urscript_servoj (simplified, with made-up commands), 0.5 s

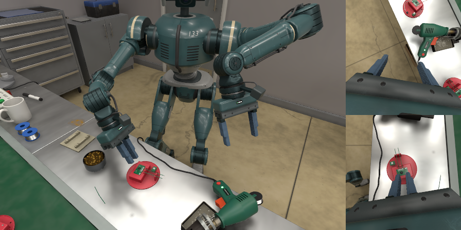R joints 63 14 -45 67 -113 84 -46, 605 -34 821, 16 49 -86, 98 -15 10, 14. L joints -53 139 52 101 -92 78 86, 525 284 917, 30 33 -90, 55 -83 -12, 80. Torso joints 266. Base. Camera 989 207 1310, -78 -21 -59, -26 97 0
right: servoj([1.0965, 0.2367, -0.7936, 1.1630, -1.9796, 1.4631, -0.7962])
right: rq_move(222)
left: servoj([-0.9270, 2.4341, 0.9014, 1.7671, -1.5976, 1.3635, 1.5076])
left: rq_move(70)
set_torso([0.266])
set_base([0.000, 0.000, 0.0000])

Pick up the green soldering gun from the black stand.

right: servoj([1.0643, 0.2485, -0.7097, 1.0647, -1.8597, 1.4747, -0.9218])
left: servoj([-0.9281, 2.4344, 0.9008, 1.7672, -1.5984, 1.3627, 1.5084])
set_base([0.000, 0.000, -0.0001])
